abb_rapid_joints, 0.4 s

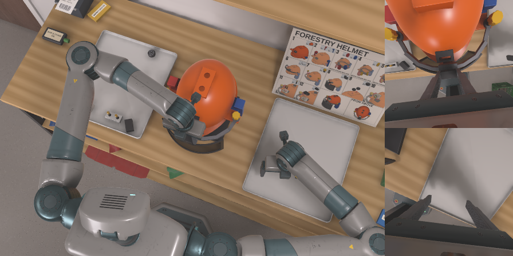R joints 72 72 -80 133 -99 88 46, 424 -360 98, 0 0 -100, 25 -97 0, 111. L joints 97 14 -89 122 96 -89 -74, 424 -20 210, 2 0 -100, -4 -100 0, 48. Torso joints 702. Base. Camera 28 -255 1657, 28 15 -95, 32 -95 -6
T_ROB_R: MoveAbsJ [72.4,71.7,-80.4,132.6,-98.9,88.5,46.2], vmax, fine, tool0;
T_ROB_R: g_MoveTo 111.0;
T_ROB_L: MoveAbsJ [97.1,14.0,-88.6,122.0,96.3,-89.4,-74.2], vmax, fine, tool0;
T_ROB_L: g_MoveTo 47.5;
Set_torso [701.8];
Set_base [0.0,0.0,0.0];

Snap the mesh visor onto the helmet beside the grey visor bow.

T_ROB_R: MoveAbsJ [72.5,71.6,-80.3,132.5,-98.7,88.6,46.1], vmax, fine, tool0;
T_ROB_L: MoveAbsJ [97.1,14.2,-88.3,121.8,96.6,-89.4,-74.6], vmax, fine, tool0;
T_ROB_L: g_MoveTo 37.7;
Set_torso [700.6];
Set_base [0.1,-0.2,0.0];
